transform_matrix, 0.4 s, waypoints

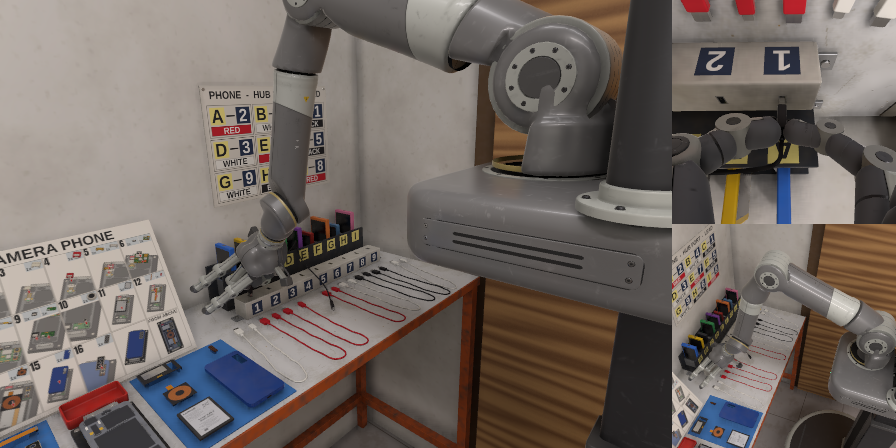R 713 23 852, 60 0 -80, 5 100 4, 1, tips 0 -15 157, 30 124 158, 0 10 159, -30 126 156. Base. Camera -108 535 1267, 68 -68 -27, -72 -70 -4
matrix: -0.797 0.054 0.602 0.713 0.067 0.998 0.000 0.023 -0.600 0.040 -0.799 0.852; gripper: 0.001; thumb: 0.000 -0.015 0.157; index: 0.030 0.124 0.158; middle: 0.000 0.010 0.159; ring: -0.030 0.126 0.156
base: 0.000 0.000 0.000

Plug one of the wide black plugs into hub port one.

matrix: -0.800 0.054 0.598 0.712 0.067 0.998 0.000 0.024 -0.597 0.040 -0.802 0.849; gripper: 0.000; thumb: 0.000 -0.003 0.150; index: 0.030 0.126 0.155; middle: 0.000 -0.011 0.146
